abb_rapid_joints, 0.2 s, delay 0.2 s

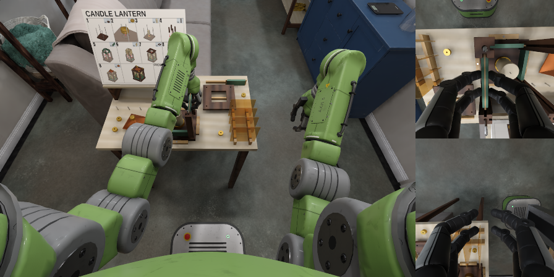R joints 20 -9 87 37 115 153 -84, 495 -347 988, 0 0 -100, -100 1 0, 21, tips 19 -19 147, 18 19 146, -18 19 146, -18 -19 147. L joints -14 22 57 28 128 137 49, 608 72 966, 1 1 -100, 5 100 1, 7, tips 18 11 146, 18 -12 146, -18 -10 146, -18 13 146. Torso joints 726. Base. Camera 101 -1 1556, 50 0 -87, 0 -100 0
T_ROB_R: MoveAbsJ [19.8,-9.0,86.9,36.9,115.5,153.1,-83.7], vmax, fine, tool0;
T_ROB_R: g_MoveTo 21.2;
T_ROB_R: Set_thumb [18.6,-18.5,146.7];
T_ROB_R: Set_index [18.4,18.6,146.5];
T_ROB_R: Set_middle [-18.4,19.3,146.2];
T_ROB_R: Set_ring [-18.4,-19.4,146.7];
T_ROB_L: MoveAbsJ [-13.6,22.4,57.1,28.2,128.1,136.5,48.9], vmax, fine, tool0;
T_ROB_L: g_MoveTo 6.9;
T_ROB_L: Set_thumb [18.3,11.3,146.0];
T_ROB_L: Set_index [18.4,-11.6,145.8];
T_ROB_L: Set_middle [-18.4,-10.2,146.3];
T_ROB_L: Set_ring [-18.4,12.6,145.8];
Set_torso [725.7];
Set_base [0.0,0.0,0.0];

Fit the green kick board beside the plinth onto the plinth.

T_ROB_R: g_MoveTo 21.9;
T_ROB_R: Set_index [18.4,18.5,146.1];
T_ROB_R: Set_middle [-18.4,18.5,146.1];
T_ROB_R: Set_ring [-18.4,-19.9,146.6];
T_ROB_L: MoveAbsJ [-18.3,25.4,45.8,28.4,124.1,127.6,58.1], vmax, fine, tool0;
T_ROB_L: g_MoveTo 0.0;
T_ROB_L: Set_thumb [18.3,1.2,141.6];
T_ROB_L: Set_index [18.4,3.0,139.6];
T_ROB_L: Set_middle [-18.4,5.5,139.6];
T_ROB_L: Set_ring [-18.4,-3.5,139.4];
